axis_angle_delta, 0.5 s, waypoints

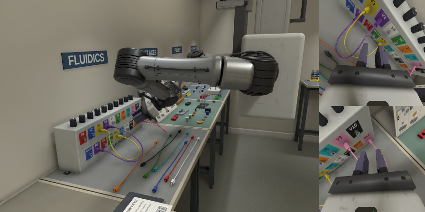R 545 -210 168, 69 -41 -59, -51 -86 -1, 22. L 522 60 178, 78 29 -56, 51 -80 30, 22. Base. Camera 52 976 494, 35 -90 -25, -93 -36 -2

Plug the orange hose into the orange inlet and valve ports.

right position: -2.3 5.1 0.1; rotation: 0.01 0.01 -1.00 26.3; gripper: 3.6
left position: -3.3 16.2 -3.3; rotation: 0.21 0.25 0.94 30.3; gripper: 3.4
base: 0.0 0.0 0.0
